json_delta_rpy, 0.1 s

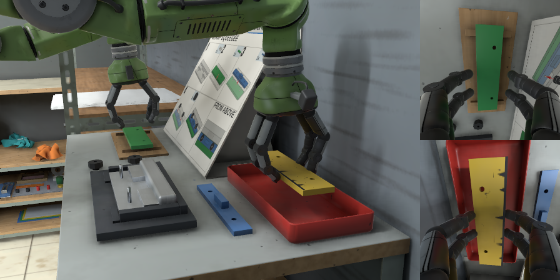R 673 -213 933, 9 0 -100, -99 6 -9, 45, tips 18 -30 146, 18 30 146, -18 30 146, -18 -30 146. L 512 260 934, 10 0 -100, 99 -5 10, 56, tips 19 36 146, 18 -36 146, -18 -36 146, -18 36 147. Base. Camera 330 -816 1155, 32 91 -25, 94 -33 -2

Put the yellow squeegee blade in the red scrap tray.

{"right": {"position": {"x": -0.5, "y": 0.0, "z": -2.5}, "rotation": {"roll": 0.0, "pitch": -0.2, "yaw": 0.2}, "grip": 0.24}}
